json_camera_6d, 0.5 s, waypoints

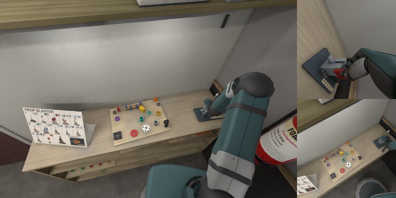R 456 70 958, 50 46 74, -13 -80 59, 0, tips 15 37 124, 16 54 126, 6 45 63. Base. Head 11 51. Camera 927, 0 -63 -78
{"arm": {"position": [0.456, 0.070, 0.958], "rotation": [-0.856, 0.390, 0.338, -0.133, -0.800, 0.585], "gripper": 0.000, "thumb": [0.015, 0.037, 0.124], "index": [0.016, 0.054, 0.126], "middle": [0.006, 0.045, 0.063]}, "base": [0.000, 0.000, 0.000], "head": [0.189, 0.895]}

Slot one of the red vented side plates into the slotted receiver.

{"arm": {"position": [0.456, 0.070, 0.957], "rotation": [-0.857, 0.390, 0.337, -0.135, -0.800, 0.585], "gripper": 0.009, "thumb": [0.015, 0.030, 0.124], "index": [0.015, 0.064, 0.125], "middle": [0.006, 0.044, 0.066]}, "base": [0.000, 0.000, 0.000], "head": [0.189, 0.895]}
